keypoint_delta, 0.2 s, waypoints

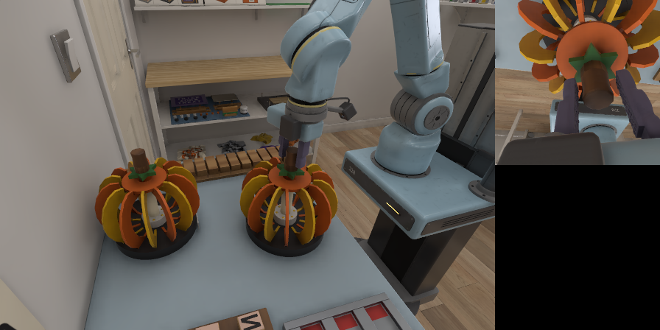R 98 271 418, -1 100 0, -59 0 81, 37. Camera 1311, 0 56 83, 100 -1 0

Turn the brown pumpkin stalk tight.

R505500507518500519484500479
